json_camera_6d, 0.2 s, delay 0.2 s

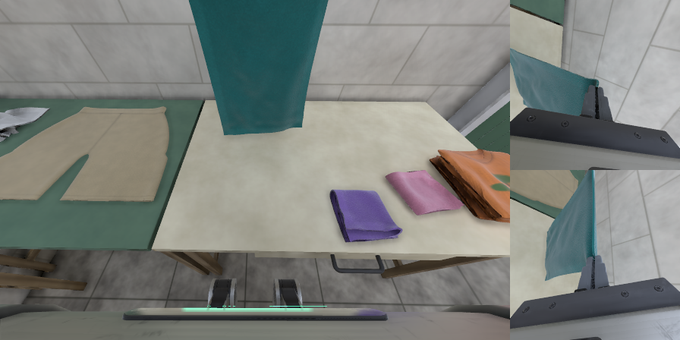R 144 -379 275, -65 -11 76, -15 -95 -27, 3. L -128 -375 279, 2 -37 93, 1 -93 -37, 3. Base. Head 0 52. Camera 1238, 0 -62 -79
{"right": {"position": [0.144, -0.379, 0.275], "rotation": [-0.749, 0.290, -0.596, -0.152, -0.950, -0.272], "gripper": 0.003}, "left": {"position": [-0.128, -0.375, 0.279], "rotation": [-1.000, -0.016, 0.013, 0.010, -0.928, -0.373], "gripper": 0.003}, "base": [0.000, 0.000, 0.000], "head": [0.001, 0.907]}

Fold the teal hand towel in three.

{"right": {"position": [0.145, -0.379, 0.274], "rotation": [-0.752, 0.289, -0.592, -0.150, -0.950, -0.273], "gripper": 0.002}, "left": {"position": [-0.129, -0.376, 0.279], "rotation": [-1.000, -0.014, 0.008, 0.010, -0.927, -0.375], "gripper": 0.000}, "base": [0.000, 0.000, 0.000], "head": [0.001, 0.907]}
